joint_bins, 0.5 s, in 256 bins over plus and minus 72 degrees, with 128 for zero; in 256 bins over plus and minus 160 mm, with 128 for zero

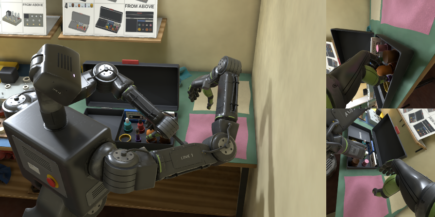R joints 74 28 -45 70 91 -94 -48, 558 -145 1017, 1 0 -100, 9 100 0, 59, tips 15 10 124, 21 84 125, 4 84 125, -12 85 122, -28 87 109. L joints 89 -11 -112 82 65 -115 91, 429 5 877, -17 65 -74, -97 -24 1, 27, tips 16 -25 124, 22 -68 126, 4 -65 124, -13 -60 122, -28 -62 109. Torso joints 394. Base. Camera -446 -770 1953, 60 49 -63, 60 -80 -4

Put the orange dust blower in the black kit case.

127 128 128 128 128 129 128 157 128 128 128 128 128 128 128 128 128 128 128 128 128 128 128 123 128 129 126 123 127 128 31 128 128 128 128 128 128 128 128 128 128 128 128 128 128 128 132 128 128 128
